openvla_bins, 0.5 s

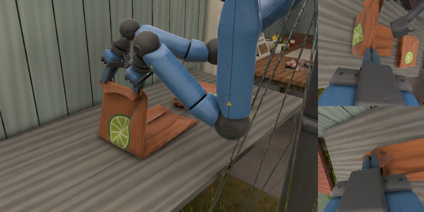R -204 -104 1158, -46 74 50, 67 -8 74, 7. L -74 -61 1026, -17 50 85, 65 -59 48, 6. Base. Camera 652, 0 -91 -42

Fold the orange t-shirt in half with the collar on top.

151 123 152 129 128 128 16 153 122 154 115 121 141 17 128 128 128
